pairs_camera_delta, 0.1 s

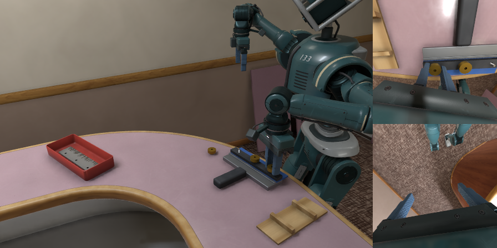R 234 -259 1399, 5 89 45, 5 45 -89, 110. L 247 124 932, 4 89 45, -30 -42 86, 27. Base. Camera 590, -5 -89 -45

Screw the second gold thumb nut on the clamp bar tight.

R: position x=+0 y=+0 z=+0 | L: position x=-1 y=+1 z=+1 rotation rx=+1.4 ry=+26.3 rz=+13.3 grip=-4
